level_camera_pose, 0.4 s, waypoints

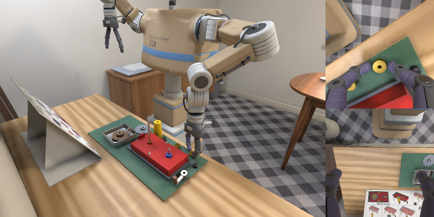R -251 184 1021, 0 100 0, 68 0 -73, 126, tips 0 -74 146, 0 74 147. L 113 497 583, 0 100 0, 26 0 -97, 27, tips 0 21 146, 0 -22 146. Base. Camera 522, 0 47 88, 100 0 0
R437546505500600500568500427126t500500500i500500500 L528624396500600500526500403027t500500500i500500500 B500500500

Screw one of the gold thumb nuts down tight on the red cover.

L528624396501600500525500403007t500493498i500507498 B501500500
